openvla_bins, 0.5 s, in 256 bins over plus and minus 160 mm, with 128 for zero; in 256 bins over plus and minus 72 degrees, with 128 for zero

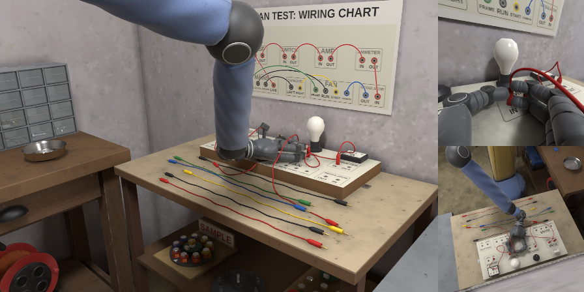R 276 6 1296, 94 -2 34, 33 29 -90, 2, tips 0 -15 158, 15 8 160, -15 11 160. Base. Camera 496, -4 -95 -32

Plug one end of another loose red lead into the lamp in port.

128 124 127 128 128 128 0 128 128 128 128 128 128 128 128 128 128 128 128
